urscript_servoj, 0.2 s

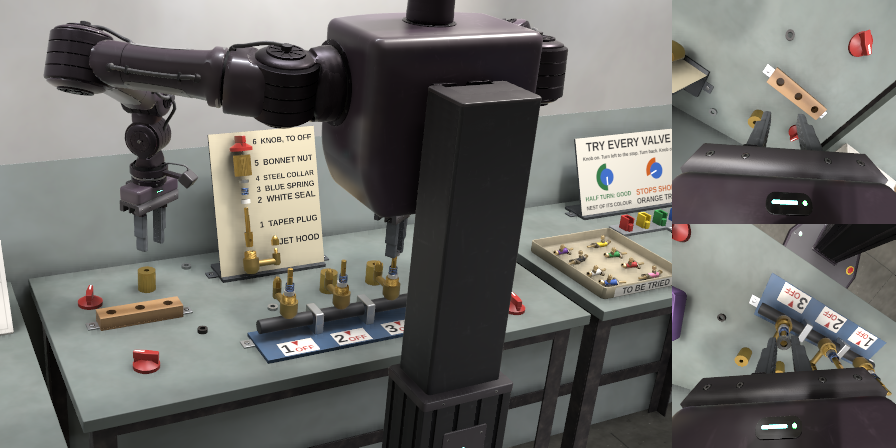R joints 86 32 -114 132 -72 -20 153, 265 -105 154, 0 0 -100, -56 83 0, 20. L joints 99 61 -122 103 -65 -1 -16, 442 327 155, 0 0 -100, -55 83 0, 37. Torso joints 847. Base. Camera -1121 741 896, 82 -42 -40, -43 -90 6
servoj([1.5054, 0.5660, -1.9886, 2.3111, -1.2622, -0.3453, 2.6789]) # right
rq_move(209) # right
servoj([1.7212, 1.0723, -2.1313, 1.7933, -1.1319, -0.0233, -0.2871]) # left
rq_move(170) # left
set_torso([0.847])
set_base([0.000, 0.000, 0.0000])

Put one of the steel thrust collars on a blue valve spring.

servoj([1.4975, 0.5686, -1.9951, 2.3056, -1.2557, -0.3554, 2.6694]) # right
rq_move(219) # right
